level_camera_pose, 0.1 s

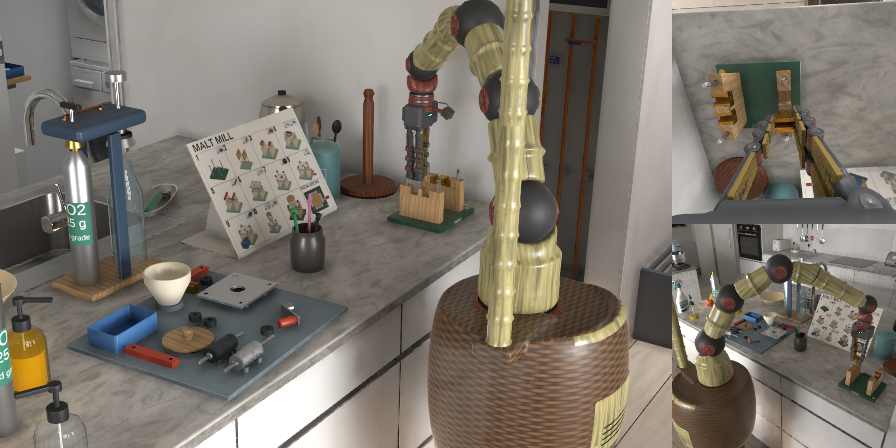R 215 843 2542, -1 100 0, -57 -1 -82, 28. Base. Camera 990, 0 36 93, 100 0 0
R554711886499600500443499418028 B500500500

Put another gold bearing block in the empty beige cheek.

R553713885499600500443499418020
